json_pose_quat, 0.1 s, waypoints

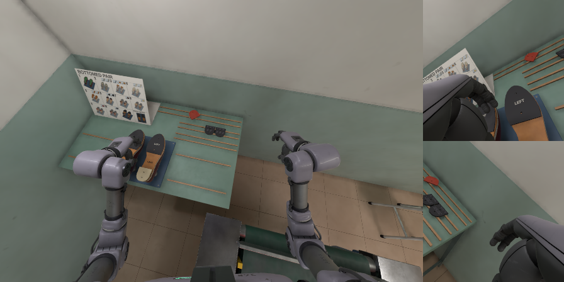R 430 -311 1057, 0 0 -100, 100 0 0, 71, tips 15 4 125, 24 89 125, 5 89 125, -11 40 66, -27 38 59. L 437 328 1047, 0 1 -100, -100 -2 0, 59, tips 15 -10 124, 24 -83 125, 5 -84 125, -11 -40 66, -27 -37 60. Base. Camera 219 -3 1652, 39 -2 -92, -4 -100 0
{"right": {"position": [0.430, -0.311, 1.057], "rotation": [0.001, -0.707, -0.707, -0.001], "gripper": 0.071, "thumb": [0.015, 0.004, 0.125], "index": [0.024, 0.089, 0.125], "middle": [0.005, 0.089, 0.125], "ring": [-0.011, 0.040, 0.066], "little": [-0.027, 0.038, 0.059]}, "left": {"position": [0.437, 0.328, 1.047], "rotation": [0.002, -0.714, 0.700, 0.003], "gripper": 0.059, "thumb": [0.015, -0.010, 0.124], "index": [0.024, -0.083, 0.125], "middle": [0.005, -0.084, 0.125], "ring": [-0.011, -0.040, 0.066], "little": [-0.027, -0.037, 0.060]}, "base": [0.000, 0.000, 0.000]}

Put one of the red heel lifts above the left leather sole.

{"right": {"position": [0.430, -0.310, 1.057], "rotation": [0.001, -0.705, -0.709, 0.002], "thumb": [0.015, 0.003, 0.125], "index": [0.025, 0.090, 0.125], "middle": [0.005, 0.090, 0.125], "little": [-0.027, 0.038, 0.058]}, "left": {"position": [0.462, 0.401, 1.008], "rotation": [0.001, -0.744, 0.668, 0.003], "gripper": 0.058, "thumb": [0.015, -0.009, 0.124], "little": [-0.027, -0.037, 0.059]}, "base": [0.000, 0.000, 0.001]}
